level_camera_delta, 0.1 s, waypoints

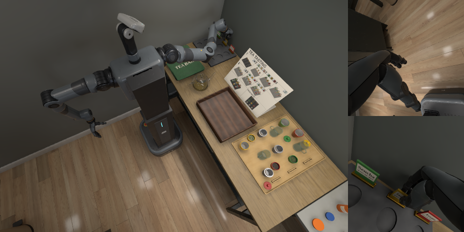R 433 1076 1257, 4 100 0, 89 -4 45, 7, tips 17 34 124, 24 57 124, 6 58 125, -14 43 56. L -686 1317 485, 52 85 10, 50 -40 77, 96, tips 17 13 122, 29 -106 123, 6 -107 125, -18 -107 121. Base. Camera 2000, -4 91 41, 100 4 0

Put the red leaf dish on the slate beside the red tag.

R500477500499501499506t500498500i500504500m500503500r500499505 L500500500 B500500500
